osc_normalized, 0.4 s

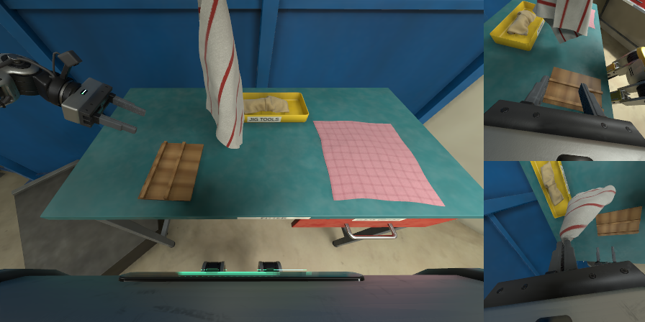R 487 57 1284, 42 4 -91, -90 12 -42, 2. L 450 283 1009, 1 -82 -57, -100 -1 0, 59. Base. Head 0 55. Camera 112 0 1299, 57 0 -82, 0 -100 0

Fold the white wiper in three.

[0.000, 0.000, 0.000, 0.000, 0.000, 0.000, 1.00, 0.000, 0.000, 0.000, 0.000, 0.000, 0.000, -0.07, 0.000, 0.000, 0.000, 0.000, 0.000]
